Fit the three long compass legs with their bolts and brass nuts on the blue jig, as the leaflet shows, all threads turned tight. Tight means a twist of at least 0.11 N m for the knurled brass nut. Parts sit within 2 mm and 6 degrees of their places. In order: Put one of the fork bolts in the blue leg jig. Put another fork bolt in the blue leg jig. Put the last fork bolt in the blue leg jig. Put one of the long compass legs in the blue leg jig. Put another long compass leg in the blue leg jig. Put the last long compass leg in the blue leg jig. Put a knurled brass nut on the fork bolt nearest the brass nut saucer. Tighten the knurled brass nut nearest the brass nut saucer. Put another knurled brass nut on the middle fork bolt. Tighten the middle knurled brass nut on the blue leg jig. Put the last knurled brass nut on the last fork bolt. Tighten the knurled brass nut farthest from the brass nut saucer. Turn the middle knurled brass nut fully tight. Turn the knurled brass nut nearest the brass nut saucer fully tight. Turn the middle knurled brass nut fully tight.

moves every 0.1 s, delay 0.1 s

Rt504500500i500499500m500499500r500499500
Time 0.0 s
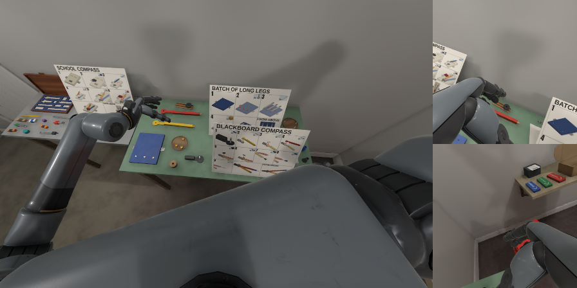C563 R622636288521565573580532448096t517487622i529606624m506607625r482607621e615519284 L448610346568564535549495413096t517513622i529394624m506393625r482393621e395596226 E482563

Rt507509502i500500499m500487502r501492501
Rt505518503i499487503m500486501r501487503
Rt501530504i499487503m500487501r501487502
Rt500529502i499487503m500487500r501487501
Rt501529499i499487502m500487499r501487501
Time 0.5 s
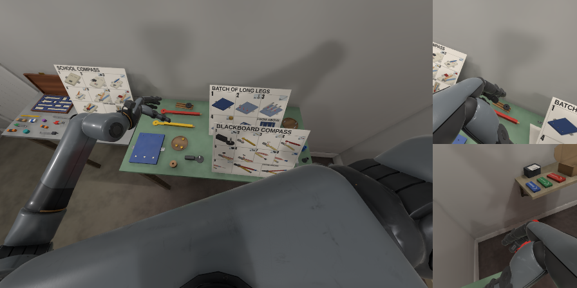C563 R622636288521565573580532448066t522510626i528594626m506592626r483593623e615519284 L448610346568564535549495413096t517513622i529394624m506393625r482393621e395596226 E482563

Ri499487501m500487499r501487500
Ri499487500m500487497r501487499
Ri499487499m500487497r501487498
Ri499487498m500488496r501487498
Ri499489498m500488495r501488497
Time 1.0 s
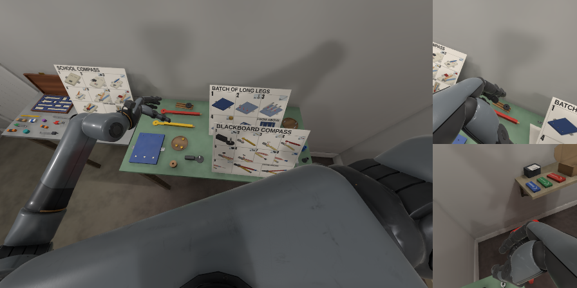C563 R622636288521565573580532448022t523533624i526573627m506570623r485572622e615519284 L448610346568564535549495413096t517513622i529394624m506393625r482393621e395596226 E482563

Ri499492498m500489495r501488496
Rm500489495r501488496
Rm500490494r501489495
R501500501i500499500m500490494r501489494
R504501507502501499500m500490493r501489494
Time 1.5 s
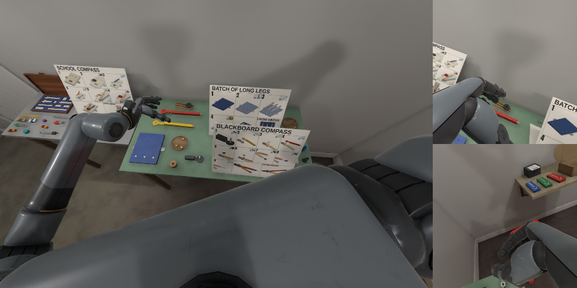C563 R622636288521565573580532448007t524534624i525563625m506553614r487553616e615519284 L448610346568564535549495413096t517513622i529394624m506393625r482393621e395596226 E482563

R509503517504503498500m500491493r501490493
R515504529507505497500m500491492r501490493
R522504541510507496500m500492492r501491492
R527501551513510495500m500493492r501491492
R531497560516514496500m500493491r501492492
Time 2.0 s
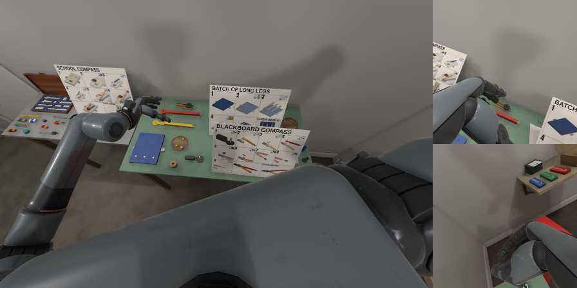C563 R632638306533552579576535445000t523534624i525563625m506537601r488535603e618523280 L448610346568564535549495413096t517513622i529394624m506393625r482393621e395596226 E482563

R536491567519519497500m500495492r500494492
R539484569521524499500m500497494e509520490
R542477567522528503500m500499495r500498495e509522488
R546472559523533508500m500500496r500499496e508523489
R546470550525536514500m500500496r500500496e507526490
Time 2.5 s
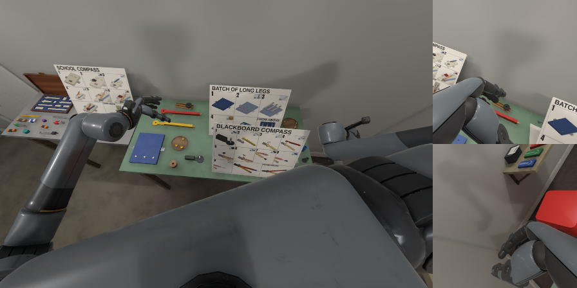C563 R655627341569524569545560434000t523534624i525563625m506532590r488529593e623534275 L448610346568564535549495413096t517513622i529394624m506393625r482393621e395596226 E482563

R543472538526538520500m500501496r500500496e506528490
R540477525526539526500m500501496r500500496e504528492 Le500500500
R534484515526538531500m500501496r500500496e502527493
R526493508526535535500m500501497r500500496e501529494
R518500505526532538500m500501498r500500496e499530496
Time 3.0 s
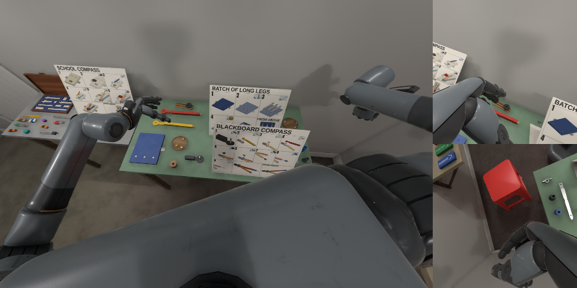C563 R675618353586544525465588468000t523534624i525563625m506534584r488529587e624550271 L448610346568564535549495413096t517513622i529394624m506393625r482393621e395596226 E482563

R510505503527529540500r500501496e498528495
R503507504527526540500r500501497e497524497
R498508504526522537500r500501497
R496506506525519534500r500501496
R495504506522516530500
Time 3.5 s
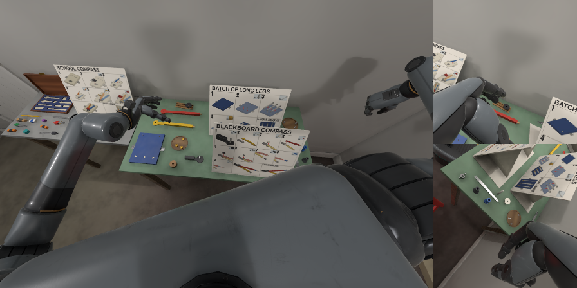C563 R676623356549584524414540532000t523534624i525563625m506534583r488530581e623563269 L448610346568564535549495413096t517513622i529394624m506393625r482393621e395596226 E482563

R495502506519513525500r500501498
R496502504515510519500e497510499
R498501503511507514500r500500499e497505499
R499500501507504508500
hold
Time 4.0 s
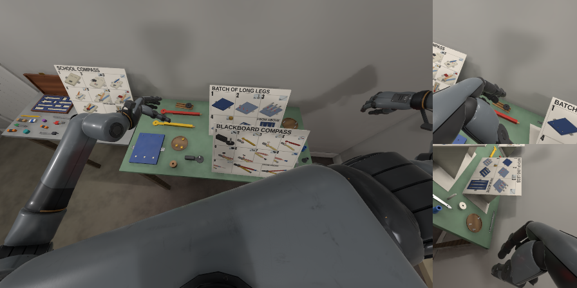C563 R673624358525588539415501552000t523534624i525563625m506534583r488531578e621569269 L448610346568564535549495413096t517513622i529394624m506393625r482393621e395596226 E482563

hold
R500500500500500500500
R500503500e500503500 L500503500e500504500
R500510500e500510500 L500510500e500510500
R500517500e500517500 L500517500e500517500
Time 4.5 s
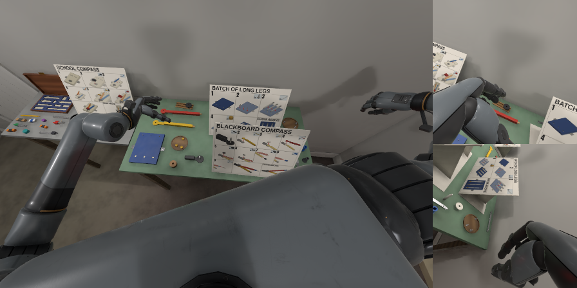C563 R673624358525588540415500553000t523534624i525563625m506534583r488531578e621569269 L448610346568564535549495413096t517513622i529394624m506393625r482393621e395596226 E482563

R500523501e499521501 L500523500e500521499
R500527501e499524502 L500528500e501523498
R500524500e499523501 L500525500e501522499
R500521499e500521499 L499521500e500520500
R500519499e500520499 L499518500e499520500
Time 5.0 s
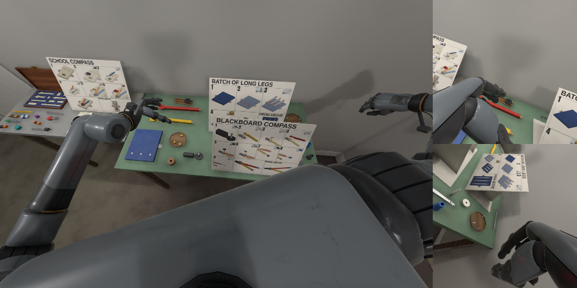C563 R673626358525588540415500553000t523534624i525563625m506534583r488531578e621570269 L448612346568564535549495413096t517513622i529394624m506393625r482393621e396596226 E482563

R500520500e500521500 L500520499e500521500
R500520500e500521500 L500521500e500521500
R500521500e500521499 L500521500e500521500
R500521500e500521499 L500521500e500521500
R500518500e501520499 L500518500e500521500
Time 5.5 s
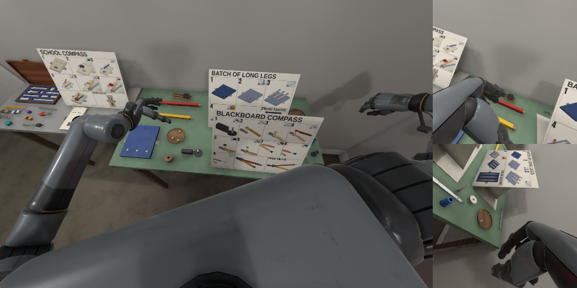C563 R673626358525588540415500553000t523534624i525563625m506534583r488531578e621568269 L448611346568564535549495413096t517513622i529394624m506393625r482393621e396595226 E482563

R500512500e501516498 L500512500e499518501
hold
hold
hold
hold
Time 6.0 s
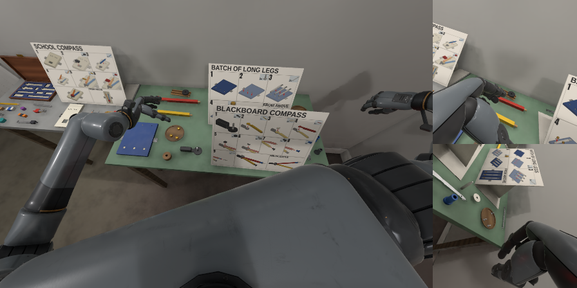C563 R673624358525588540415500553000t523534624i525563625m506534583r488531578e621569269 L448610346568564535549495413096t517513622i529394624m506393625r482393621e395596226 E482563

hold
R499491501
R497484503500500499500
R489494510499498498500
R481510518498497497500
R475521525498497497500
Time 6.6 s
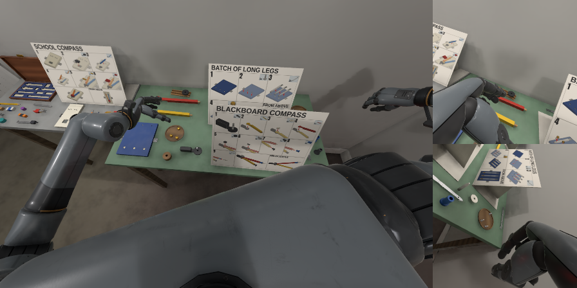C563 R670621362526588540414502551000t523534624i525563625m506534583r488531578e621569270 L448610347568564535549495413096t517513622i529394624m506393625r482393621e395596227 E482563

R471526527498497498500 L500501501
R467526526500496499500
R465524525501495499500
R464523524502495500500
R463523523502494501500
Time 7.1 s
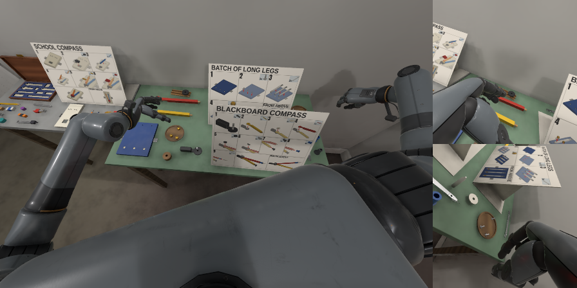C563 R655633374526588540411506545000t523534624i525563625m506534583r488531578e617575275 L448610346568564535549495413096t517513622i529394624m506393625r482393621e395596226 E482563

R463522523503494502500
R465521523503495502500
R471522519503496501500
R479523514503497501500
R488521507
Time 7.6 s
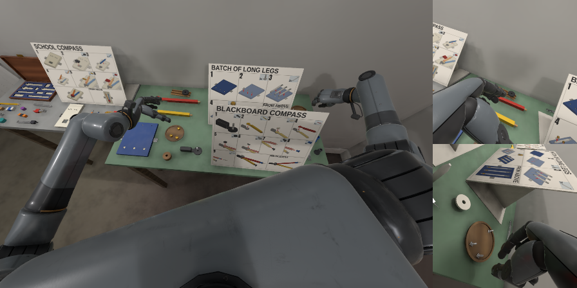C563 R636645386520587546407502537000t523534624i525563625m506534583r488531578e610582282 L448610346568564535549495413096t517513622i529394624m506393625r482393621e395596226 E482563

R495516503
R499509500501500500500
R500503500
hold
hold
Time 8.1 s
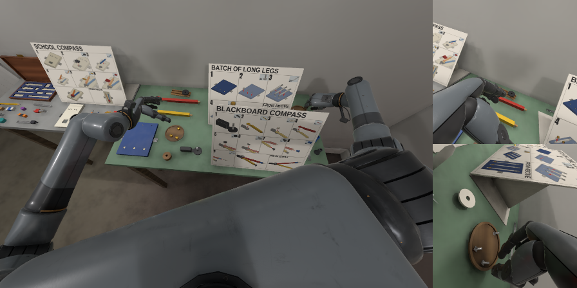C563 R633652389518586548407500535000t523534624i525563625m506534583r488531578e606585286 L448610346568564535549495413096t517513622i529394624m506393625r482393621e395596226 E482563

R502505501
R503510503
R502511503
R500510501
R500508499
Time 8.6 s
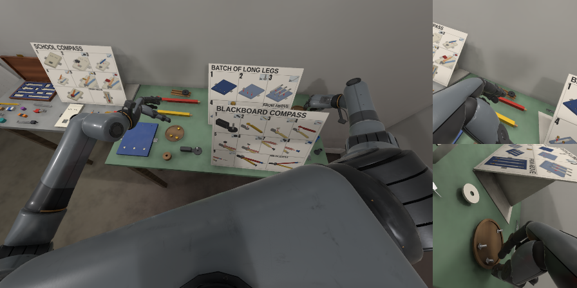C563 R633657389518586548406500535000t523534624i525563625m506534583r488531578e604585290 L448610346568564535549495413096t517513622i529394624m506393625r482393621e395596226 E482563

R500507499
R500505500
R500504500
hold
R500501500
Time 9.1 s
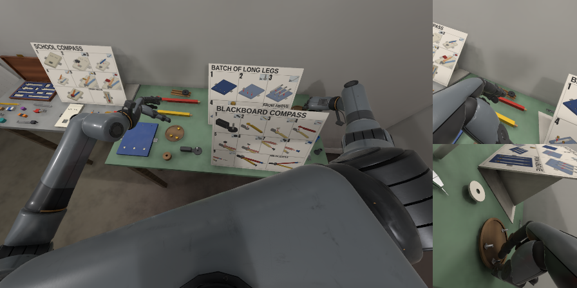C563 R633659389518586548407500535000t523534624i525563625m506534583r488531578e603585292 L448610346568564535549495413096t517513622i529394624m506393625r482393621e395596226 E482563

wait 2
R500500500
hold
Rt500505499i500499500
Ri500497499
Rt501505499
Rt501504499i500497499
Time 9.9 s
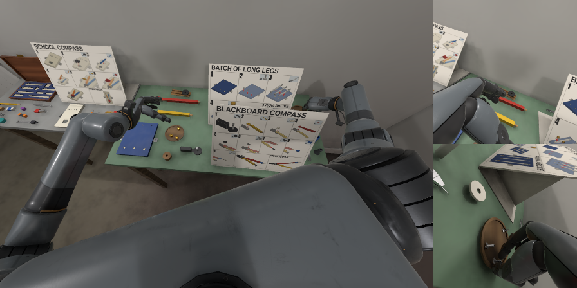C563 R633660389518586548407500535000t524538624i525560624m506534583r488531578e602585293 L448610346568564535549495413096t517513622i529394624m506393625r482393621e395596226 E482563

Ri500498499
Ri500498500
Ri500498500
Rt500502500
Rt500503499i500497499
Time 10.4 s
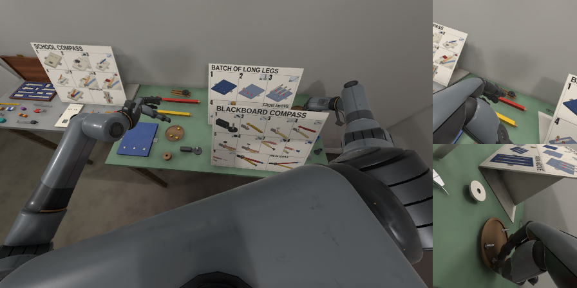C563 R633660389518586548407500535000t524540623i525558624m506534583r488531578e602585293 L448610346568564535549495413096t517513622i529394624m506393625r482393621e395596226 E482563

Rt500504499
hold
Rt500504499
hold
hold
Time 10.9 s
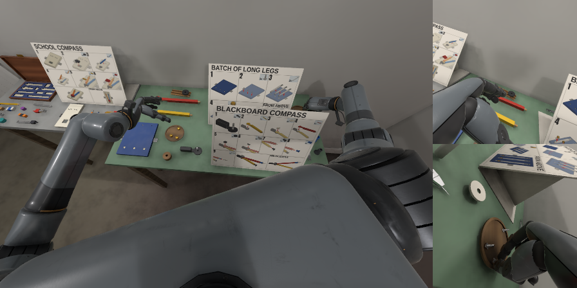C563 R633660389518586548407500535000t524542623i525558624m506534583r488531578e602585293 L448610346568564535549495413096t517513622i529394624m506393625r482393621e395596226 E482563

R500498500
R500496500
R500494500
R500492499
R500491500
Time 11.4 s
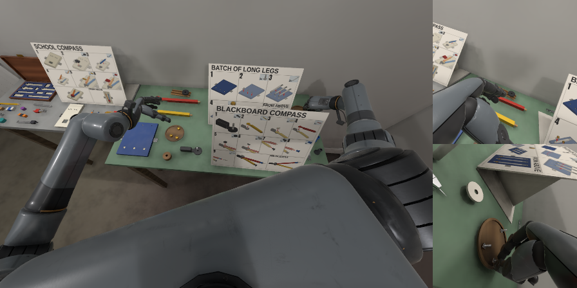C563 R633657389519586548407500536000t524542623i525558624m506534583r488531578e604585291 L448610346568564535549495413096t517513622i529394624m506393625r482393621e395596226 E482563

R500492500
hold
hold
hold
R499489499e508496492 L496490498501498499500
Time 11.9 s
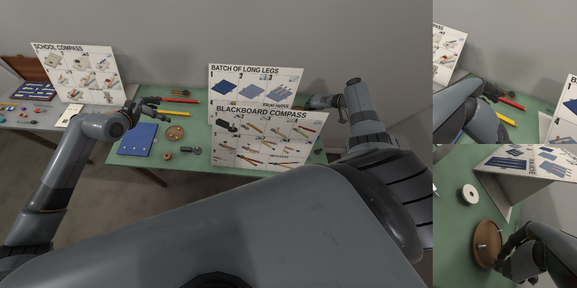C563 R633655389518586548407500535000t524542623i525558624m506534583r488531578e605585290 L448610346568564535549495413096t517513622i529394624m506393625r482393621e395596226 E482563

R498477498 L490482494504496497500
R494466494499500500500 L479482482509491492500
R488459490498501500500 L471488470513487486500
R482454485497502500500 L473500457513486478500e518503427
R477457482497502501500 L480510452511488472500e519494428
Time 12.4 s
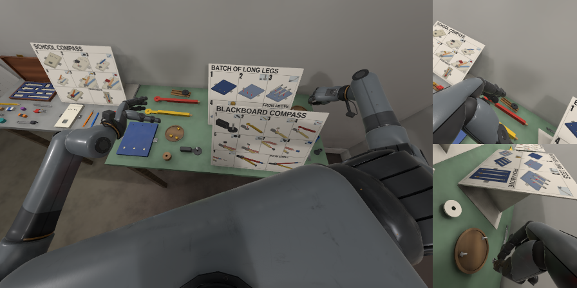C563 R630640386519587546407501537000t524542623i525558624m506534583r488531578e612582279 L439603338570547553561498421096t517513622i529394623m506393625r482393621e396596212 E482563

R480468486498502501500 L487514464506490475500e512488450
R486478491499502501500 L493515480500493481500
R490484494499501502500 L498516489498495483500
R490485495499501502500 L499515490498496484500
R489482493499502501500 L498515488497496483500e465460506
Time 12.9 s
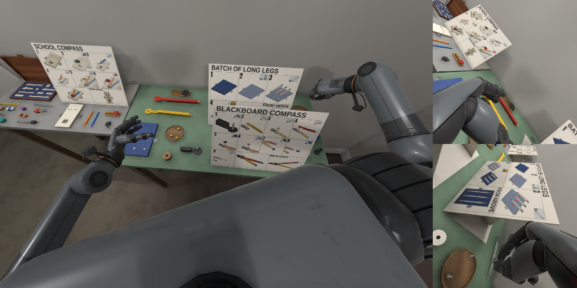C563 R621624379519588543408500540000t524542623i525558624m506534583r488531578e618577265 L434610323574513566567473431096t517513622i529394623m506393625r482393621e399589188 E482563

R484472487499502502500 L494523486493493476500e460454515
R477462482499503503500 L492531485489490468500e472465514
R474458481499503503500 L491532487486488464500e487483509
R475457481499503503500 L492528490486487464500e495494505
R475457481499503503500 L493522494486486464500e498499503
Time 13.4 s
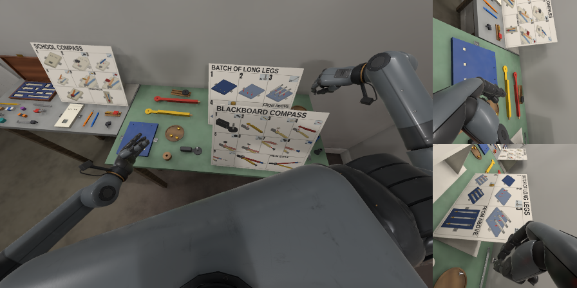C563 R611607372518590541411498545000t524542623i525558624m506534583r488531578e621573258 L431622317563491577552432449096t517513622i529394623m506393625r482393621e387574194 E482563

R474457482499504503500 L492518496485486464500e499499501
R476460485500503503500 L492513497486486464500
R479465487500503502500 L492508498487485464500
R484474490500502502500 L493505499487485464500e506505492
R489482494500502502500 L493502500487485464500e513513485
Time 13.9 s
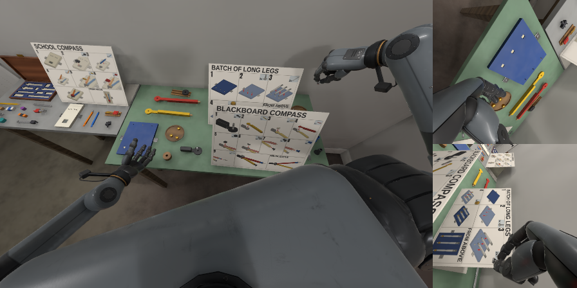C563 R597584363516590539414494550000t524542623i525558624m506534583r488531578e623569251 L425629316525481595496402482096t517513622i529394623m506393625r482393621e387574193 E482563

R495490497 L493500500488484464500
L494498500489484464500
L495497502489484464500
L496497502490484466500
L498498502494489479500
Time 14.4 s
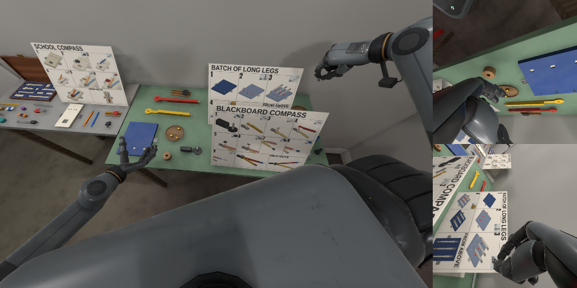C563 R596582362516591539414493551000t524542623i525558624m506534583r488531578e623569251 L421629317491496600442419492096t517513622i529394623m506393625r482393621e389576191 E482563

L500499500498496492500
L500499500
hold
L500499500500499499500
L500498501496494487500
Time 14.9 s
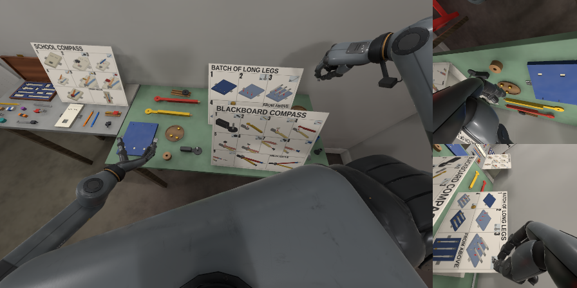C563 R596582362516591539414493551000t524542623i525558624m506534583r488531578e623569251 L420629317483502599432427490096t517513622i529394623m506393625r482393621e388575191 E482563

L499496503493487473500
L499494504492483466500
L500494504492481464500
L500494504493480464500
L500494506494479465500
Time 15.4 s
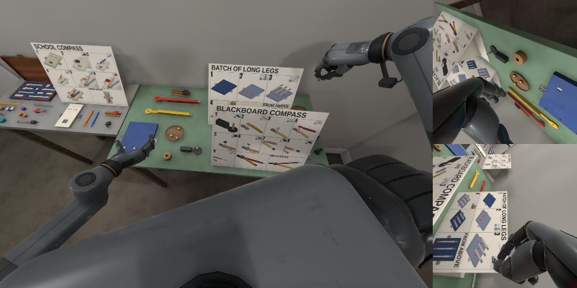C563 R596582362516591539414493551000t524542623i525558624m506534583r488531578e623569251 L419627318466529590408469475096t517513622i529394623m506393625r482393621e388575192 E482563

L498494507495478466500
L497494509496477467500
L496495509497475468500e518526497
L495494510498474469500
L494495510499473470500
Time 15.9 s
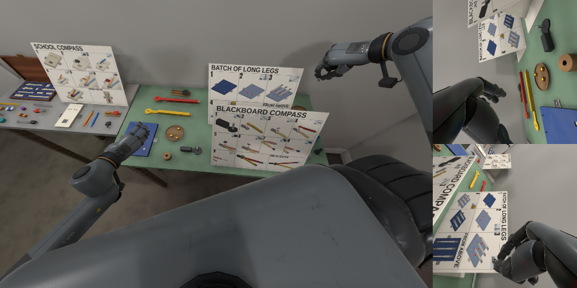C563 R596582362516591539414493551000t524542623i525558624m506534583r488531578e623569251 L417625323460563567430526434096t517513622i529394623m506393625r482393621e395586191 E482563

L492494511500472470500
L492494511501471471500
L491494510501471471500
L492495509501471472500
L492496508501471473500e544531518
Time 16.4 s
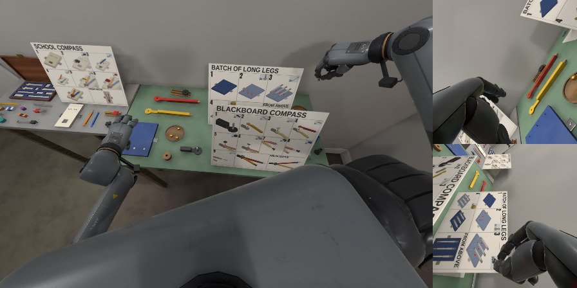C563 R596582362516591539414493551000t524542623i525558624m506534583r488531578e623569251 L414623327470581550487548413096t517513622i529394623m506393625r482393621e410602194 E482563

L494497506501472475500e543526521
L495497504501474478500e540520521
L497498503500480484500
L498499501500486490500
L499499500500493495500
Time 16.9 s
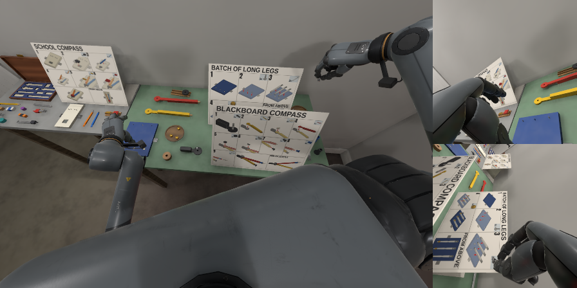C563 R596582362516591539414493551000t524542623i525558624m506534583r488531578e623569251 L412622329486590540546542422096t517513622i529394623m506393625r482393621e433615205 E482563

hold
hold
L500500500500500500500
hold
B500500507
B500500520
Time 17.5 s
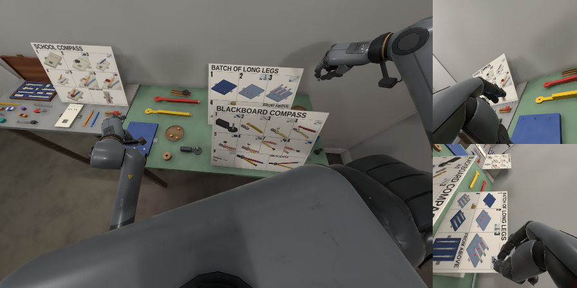C563 R596582362516591539414493551000t524542623i525558624m506534583r488531578e622569251 L412622330487591540549541423096t517513622i529394623m506393625r482393621e434615205 E482563

R499500500 L499500499 B500500538
B500500552
R497499501 L497501499 B500500562
B500500568
R499500500 B500500572
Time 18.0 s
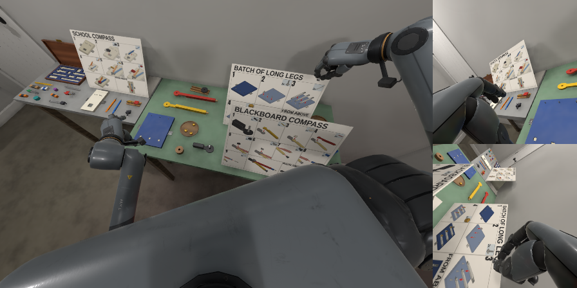C563 R596582362516591539414493551000t524542623i525558624m506534583r488531578e623569251 L411622329487591540549541423096t517513622i529394623m506393625r482393621e434615205 E482563

B500500572
L500500500500499500500 B500500567
B500500559
L501499500500500500500 B500500547
L501499500 B500500534
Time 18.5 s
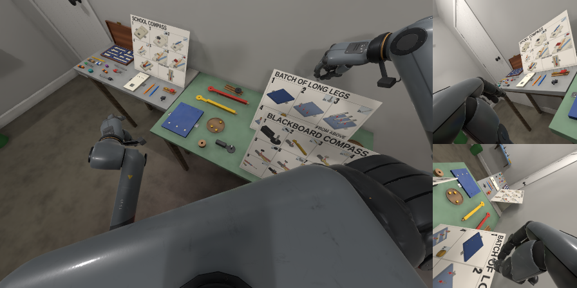C563 R596582362516591539414493551000t524542623i525558624m506534583r488531578e623569251 L411622329487591540549541423096t517513622i529394623m506393625r482393621e434615205 E482563

R502500499 B500500518
L501500500
R502500499 L502500501
hold
L500500500
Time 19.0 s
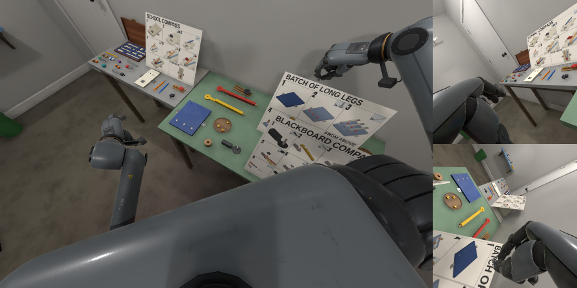C563 R596582362516591539414493551000t524542623i525558624m506534583r488531578e622569251 L412622330487591540549541423096t517513622i529394623m506393625r482393621e434615206 E482563

hold
hold
R493496500500502501500 L500500500
R485494500501504503500
R474505501502506505500
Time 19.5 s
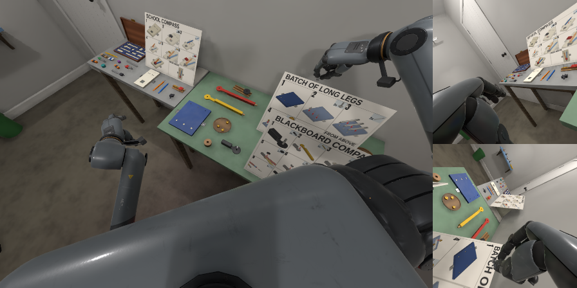C563 R594581362515591539416492553000t524542623i525558624m506534583r488531578e622569251 L412622330487591540549541423096t517513622i529394623m506393625r482393621e434615206 E482563

R465520502502508507500
R459527504502508508500
R455526506502508508500
R452522507501507509500
R449518507501505509500
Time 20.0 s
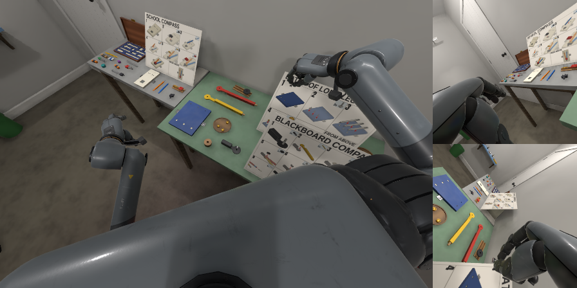C563 R570593365508592539427478565000t524542623i525558624m506534583r488531578e620574252 L412622330487591540549541423096t517513622i529394623m506393625r482393621e434615206 E482563

R448515507500503508500
R448515506500502507500
R449516504500501507500
R450519502500500507500
R452522500499500506500
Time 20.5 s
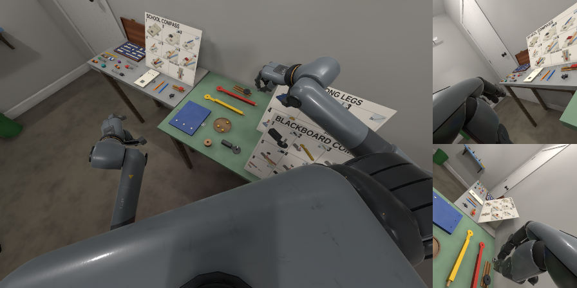C563 R545601367498592539432470567000t524542623i525558624m506534583r488531578e616582262 L412622330487591540549541423096t517513622i529394623m506393625r482393621e434615206 E482563

R452524498499499506500
R452526497499499505500
R453526497500499505500
R453526498500499504500
R453526499499499503500
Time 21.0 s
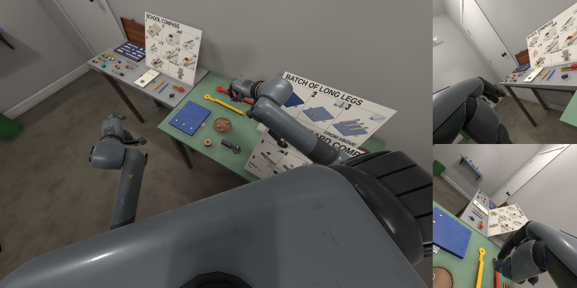C563 R516616366488592537435465567000t524542623i525558624m506534583r488531578e599600270 L412622330487591540549541423096t517513622i529394623m506393625r482393621e434615206 E482563

R452524501499500502500
R451522503
R450519506500501500500
R449517508500501498500
R448516510500502496500
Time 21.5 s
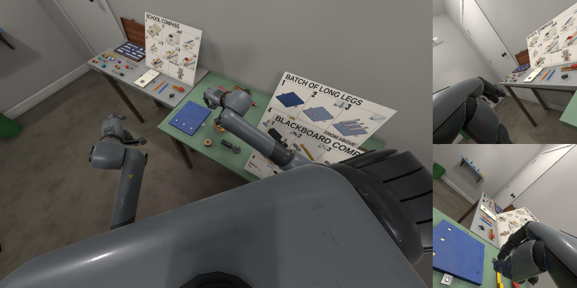C563 R489627368488593536435466568000t524542623i525558624m506534583r488531578e577611278 L412622330487591540549541423096t517513622i529394623m506393625r482393621e434615206 E482563

R448515511500503495500
R448516510500503493500
R449518509501503490500
R450523506501503488500e455488528
R453528504501504487500e462480535
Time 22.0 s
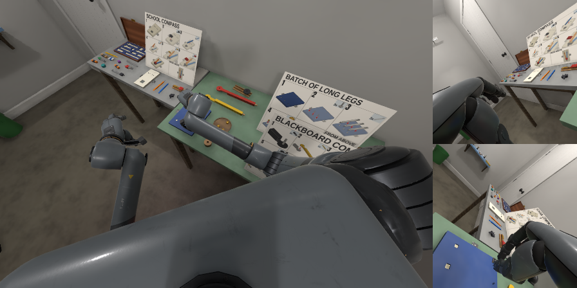C563 R461637372505593536434476571000t524542623i525558624m506534583r488531578e550610290 L412622330487591540549541423096t517513622i529394623m506393625r482393621e434615206 E482563

R463531503501504488500e468478533
R473532502501503490500e470483520
R486527502501501494500e478491507
R494520501500500498500e488496500
R500511500
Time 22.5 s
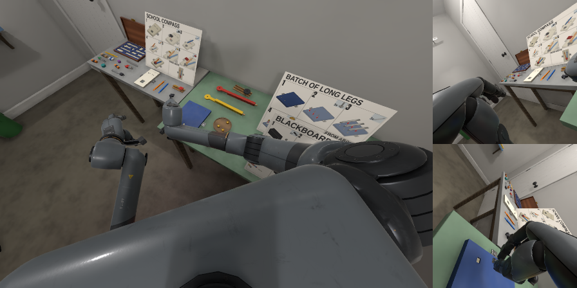C563 R449652373521590537434485574000t524542623i525558624m506534583r488531578e536603299 L412622330487591540549541423096t517513622i529394623m506393625r482393621e434615206 E482563

R501504500
hold
hold
R496505499499499501500
R493510498
